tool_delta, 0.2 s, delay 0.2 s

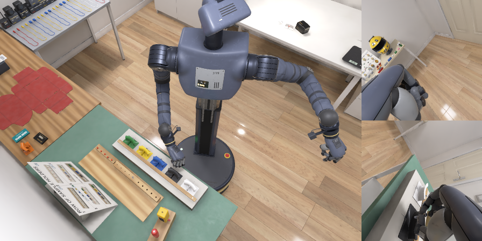R -69 1343 576, -18 89 -43, 78 -13 -61, 0, tips 18 37 106, 19 52 108, 6 43 70, -10 40 62, -22 39 57. L 623 1101 496, 0 100 0, -53 0 85, 0, tips 21 -44 80, 18 -47 124, 6 -44 74, -10 -40 66, -22 -38 60. Base. Camera 1444, -3 84 55, 100 3 0

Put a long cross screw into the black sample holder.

R501507530499497501500t500502499i500499499m500500500r500500500l500500500 L500500500t501500500i499498501m500500500r500501500l500500500 B500500500
